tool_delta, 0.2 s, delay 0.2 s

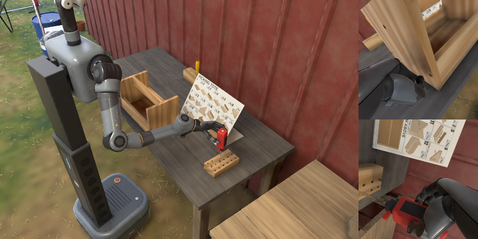R 195 1049 1055, 72 43 -54, 59 4 81, 35, tips 17 21 123, 26 73 124, 6 73 124, -15 72 121. L -445 1214 1644, 4 97 -25, -98 -1 -19, 0, tips 38 -64 102, 25 -42 64, 6 -41 65, -13 -38 59. Base. Camera 2048, -1 66 76, 100 1 0

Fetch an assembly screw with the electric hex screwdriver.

R503501501500500500485t507552473i497469488m500482494r501492498 L500500500500500500501t499499500i500500500m500500500r500500500 B500500500
